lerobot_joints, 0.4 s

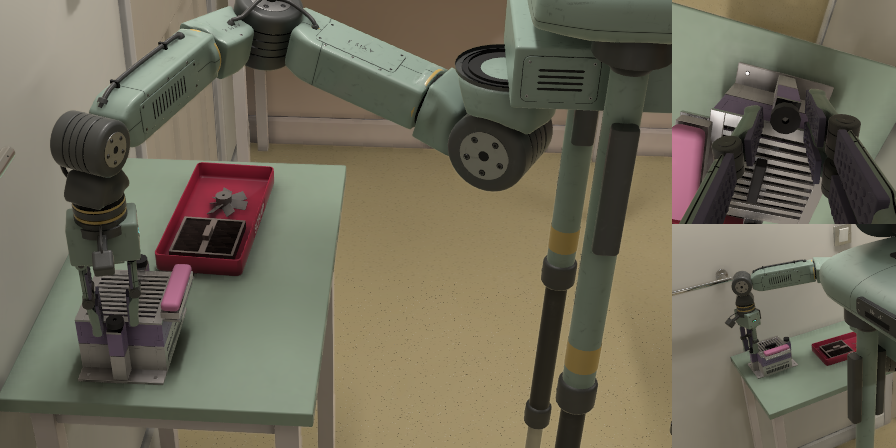R joints 25 106 -92 96 106 -86 144, 711 210 840, 0 0 -100, 96 27 0, 31. Torso joints 583. Base. Camera 328 1284 1690, 8 -84 -54, -100 -9 0
{"j1.pos": 25.5, "j2.pos": 106.1, "j3.pos": -92.2, "j4.pos": 96.0, "j5.pos": 105.9, "j6.pos": -86.0, "j7.pos": 144.2, "grip.pos": 26, "t1.pos": 582.6, "forward.pos": 0.0, "left.pos": 0.0, "turn_left.pos": 0.0}

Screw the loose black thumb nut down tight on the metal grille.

{"j1.pos": 25.3, "j2.pos": 102.5, "j3.pos": -89.0, "j4.pos": 95.7, "j5.pos": 102.6, "j6.pos": -89.7, "j7.pos": 90.3, "grip.pos": 26, "t1.pos": 582.8, "forward.pos": 0.0, "left.pos": 0.0, "turn_left.pos": 0.0}
